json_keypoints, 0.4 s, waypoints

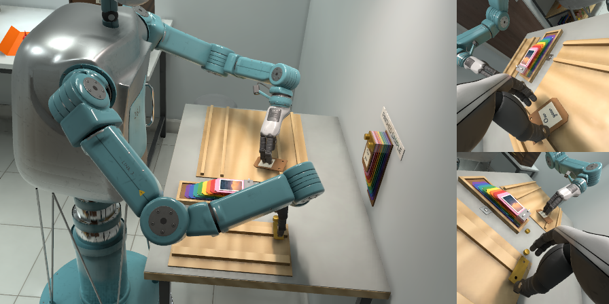R 525 -227 49, 0 0 -100, -1 100 0, 65, tips 15 7 125, 21 87 126, 4 86 125. L 506 59 46, 11 0 -99, 27 96 3, 53, tips 15 -13 124, 21 -80 125, 4 -81 126. Base. Camera 390 -1080 808, 0 83 -56, 100 5 7
{"right": {"points": [525.1, -227.7, 169.0, 526.0, -269.7, 48.8, 524.8, -184.8, 49.1], "thumb": [15.0, 6.8, 124.8], "index": [21.1, 86.9, 125.7], "middle": [4.4, 86.5, 125.2]}, "left": {"points": [492.8, 59.4, 164.8, 516.0, 94.1, 46.6, 496.4, 23.9, 44.6], "thumb": [14.8, -12.7, 124.3], "index": [21.0, -80.2, 125.1], "middle": [4.0, -81.0, 125.5]}, "base": [0.0, 0.0, 0.000]}

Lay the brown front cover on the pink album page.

{"right": {"points": [525.1, -227.5, 169.2, 526.0, -269.5, 49.1, 524.8, -184.6, 49.4], "thumb": [15.0, 7.2, 124.8], "index": [21.1, 87.1, 125.7], "middle": [4.4, 86.7, 125.2]}, "left": {"points": [493.2, 58.7, 138.9, 520.2, 94.4, 21.6, 498.0, 24.5, 18.2], "thumb": [14.8, -13.7, 124.3], "index": [21.0, -80.4, 125.2], "middle": [4.0, -80.0, 125.5]}}
